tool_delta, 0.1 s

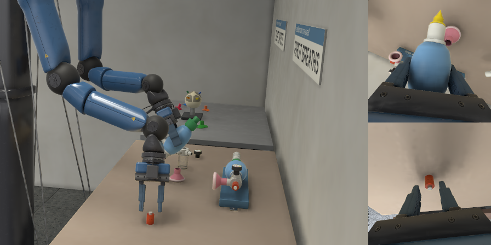R -61 544 1353, 0 93 -38, 100 0 1, 40. L 8 450 1715, 46 83 -32, 13 29 95, 74. Base. Camera 589, 1 21 98, 100 -6 0

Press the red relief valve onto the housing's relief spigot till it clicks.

R505500518500500500500 L500500500500500500485 B500500500
